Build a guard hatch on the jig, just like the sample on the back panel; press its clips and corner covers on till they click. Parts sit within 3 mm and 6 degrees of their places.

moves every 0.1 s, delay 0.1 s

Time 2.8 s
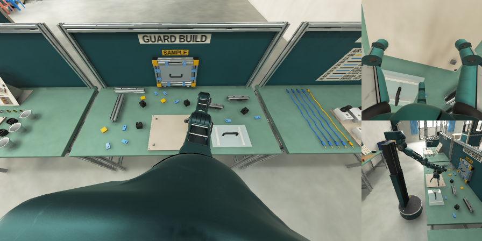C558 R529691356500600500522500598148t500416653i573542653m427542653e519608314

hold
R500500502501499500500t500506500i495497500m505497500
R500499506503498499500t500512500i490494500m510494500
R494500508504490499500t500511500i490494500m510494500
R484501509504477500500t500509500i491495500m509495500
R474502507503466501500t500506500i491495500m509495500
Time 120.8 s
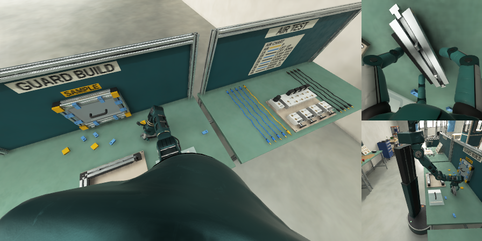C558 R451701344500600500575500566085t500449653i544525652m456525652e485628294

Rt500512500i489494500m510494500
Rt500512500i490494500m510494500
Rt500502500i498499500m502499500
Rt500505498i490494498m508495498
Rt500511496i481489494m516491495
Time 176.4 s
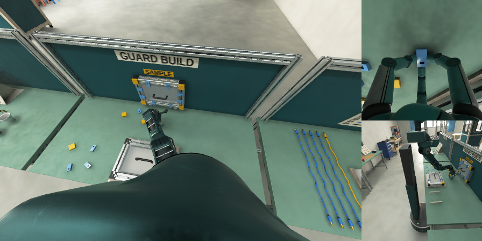C558 R453705369500600500499500400021t500480652i517510651m485509651e479627294

R500491500m509494495
R496479496500502500500
R490465489500504500500
R481461477500507500500
R470465464500512500500
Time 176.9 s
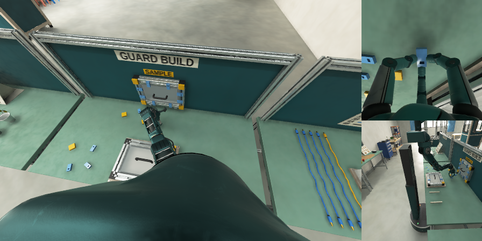C558 R450694366500600501495501400021t500481652i517510651m485509651e479631288

R461475455499516500500
R457485452499517500500i489492494
R456493451499517499500i489492494
R456497450499518499500i489492494m508494496
R455499450499518500500i489492494m508494496
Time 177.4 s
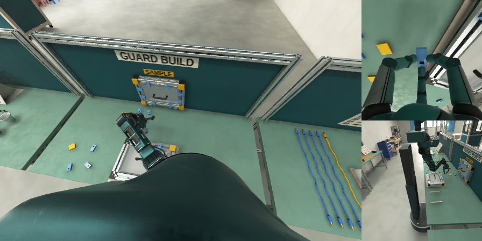C558 R431685344500600501470501405021t500481652i517510651m485509651e471633279

R455501450499518500500i489491494m508494496
R458503452500517499500i489491494m508494495
R461506455500515499500t500510495i489491494m508494496
R470508466499511500500i489491494m508494496
R484510481499507501500i489491494m508494496
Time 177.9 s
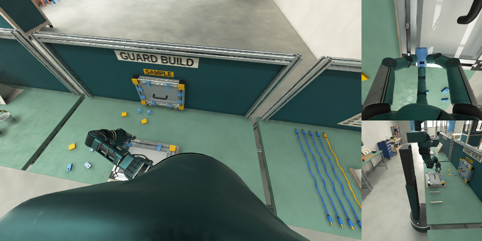C558 R407686316500600501440501420021t500481652i517510651m485509651e454626270

R495508493i489491494m508494496
R499504499i489491494m508494496
Ri490490494m508494496
R500500500i490490494m508494496
Ri490490494m508494496
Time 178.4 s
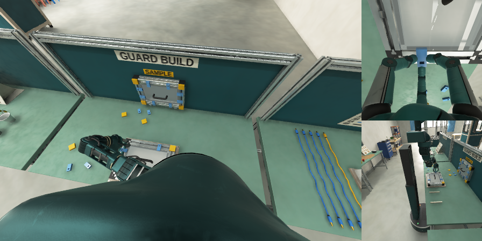C558 R404689313500600500437500423021t500481651i517510651m485509651e452625270

R499500500500501499500i490490494m508494496
R498500501499502499500i490490494m508494496
R498501501499502499500i490490494m508494496
R500503500500502499500i490490494m508494496
R500503500i490490494m508494496
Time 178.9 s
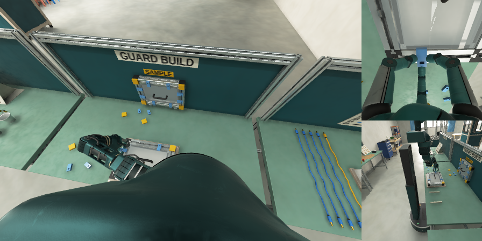C558 R403690313501600499435500424021t500481651i517510651m485509651e450624271

R500504500i490490494m507494496
R500504500i490489494m507494496
R500504500i490489493m507494496
R500503500i490489493m507494496
Ri490489494m507494497
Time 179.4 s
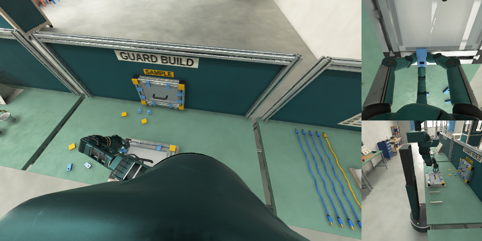C558 R403692313501600500434501425021t500481651i517510651m485509651e449623271

Ri490489494m507494496
Ri490489494m507494496
Rt500511495i490489494m507494496
R500501500t500505498i495494497m503497498
R500502500t500499500i499500500m500500501
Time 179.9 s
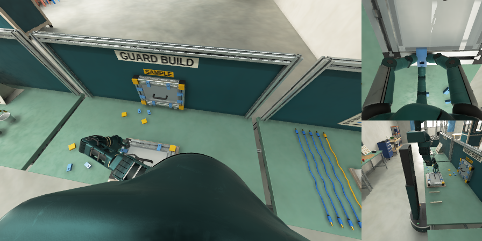C558 R403692313501600500434501425021t500481651i517510651m485509651e449623271

R500502500i501500500m499500500
Rt500499500i501501500m499501500
Rt500498500i502501500m498501500
Rt500498500i502501500m497502500
R500497500t500496500i503502500m497502500
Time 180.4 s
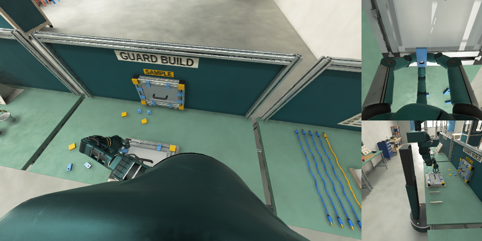C558 R403693313501600500434501425026t500478652i519511652m483510652e449623271

R500490500t500498500i502501500m496502500
R500488503t500498500i502501500m496502500
R499492507t500498500i502501500
R497497512500500501500m498501501
R496501515i501501501m498501501
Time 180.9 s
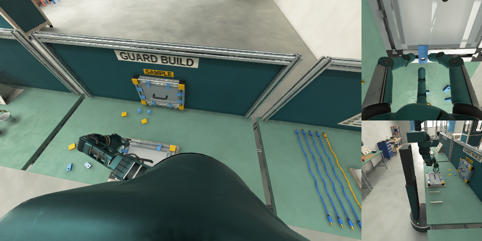C558 R403689315501600500434501425035t500474652i522513652m478513652e449622273

R497503512500500501500
R499505506
R500506502
R500507500
R501508500
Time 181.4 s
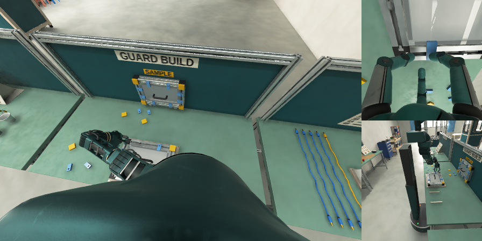C558 R401690319500600500434500425038t500473652i524514652m477514653e446618276

hold
R500507502
Ri501501502
hold
R500504501t500493501i507504502m494503500
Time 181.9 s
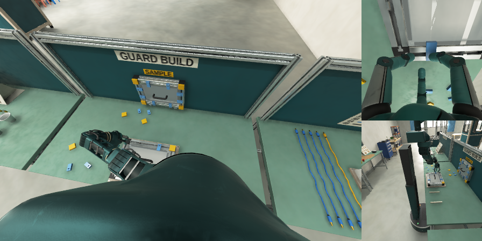C558 R401690319500600499434500425038t500473652i523514651m477514653e446618276

R500498501t500489501i512507502m491505500
R500490501t500491500i513508502
R500480500
R501474499i501500500
R501472498i497498499
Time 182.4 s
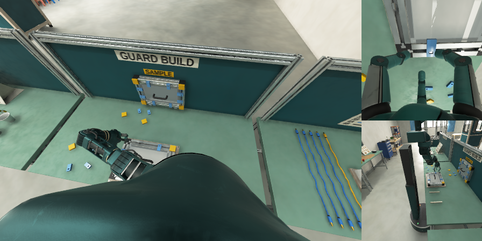C558 R402683319500600500434500425061t500463652i536521653m468519653e448620274

R501479499
R500490500
hold
hold
hold
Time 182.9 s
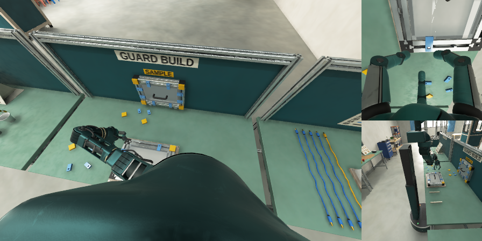C558 R402677319500600500434500425058t500463652i533519652m468519653e449621274

B497500502
B489500508
B477500518
B465499532
R498499495 B455498544
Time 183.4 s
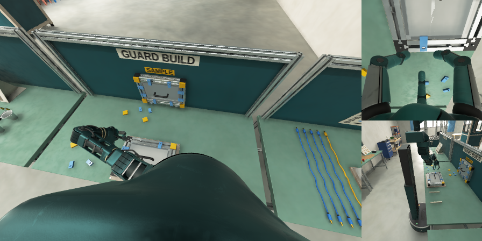C558 R402678318500600499434499425058t500463652i533519652m468519653e448620272

R497499494 B447497550
B440496554
B435495556
B434495555
B435495552
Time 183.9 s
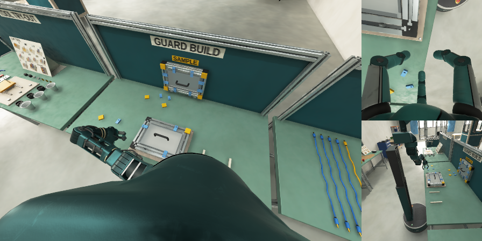C558 R402678319500600500434500425058t500463652i533519652m468519653e449620274

B438495548
B443495543
B451496535
R502500502 B461497525
B472497516
